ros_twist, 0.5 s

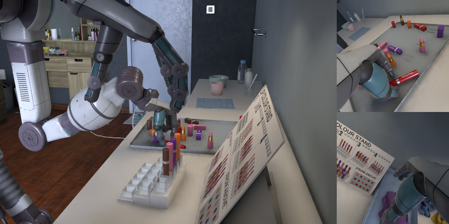R 622 -309 332, 0 0 -100, 100 0 0, 119, tips 21 -14 152, 30 130 154, 6 130 155. L 542 264 25, 16 -7 -98, -43 -90 0, 16, tips 21 -33 154, 23 -84 155, 9 -54 93. Base. Camera 793 -796 462, -22 93 -30, 97 23 0

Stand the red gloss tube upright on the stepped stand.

right_twist: {linear: {x: 0.000, y: 0.000, z: 0.000}, angular: {x: 0.00, y: 0.00, z: 0.00}}
right_gripper: {position: 0.119}
right_thumb: {thumb_x: 0.000, thumb_y: 0.000, thumb_z: 0.000}
right_index: {index_x: 0.000, index_y: 0.000, index_z: 0.000}
right_middle: {middle_x: 0.000, middle_y: 0.000, middle_z: 0.000}
left_twist: {linear: {x: 0.000, y: 0.000, z: 0.000}, angular: {x: 0.00, y: 0.00, z: 0.00}}
left_gripper: {position: 0.000}
left_thumb: {thumb_x: 0.000, thumb_y: -0.020, thumb_z: -0.002}
left_index: {index_x: 0.003, index_y: 0.020, index_z: -0.001}
left_middle: {middle_x: 0.000, middle_y: 0.000, middle_z: 0.000}
cmd_vel: {linear: {x: 0.000, y: 0.000}, angular: {z: 0.000}}
